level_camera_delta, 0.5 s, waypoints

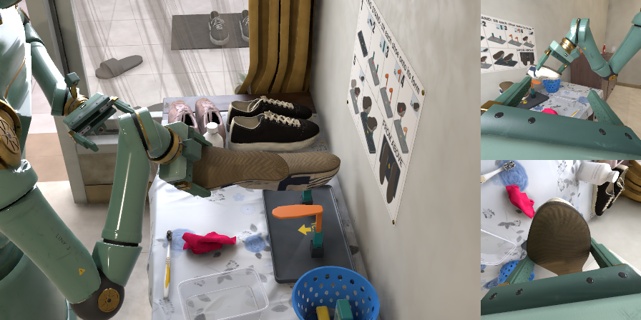R -74 786 934, 51 75 41, 1 -49 87, 95. L -282 779 1062, 70 -12 -71, -67 26 -70, 108. Base. Camera 1028, 0 63 77, 100 0 0

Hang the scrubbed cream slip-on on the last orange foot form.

R493563459457504451490 L500500500501500501500 B500500500
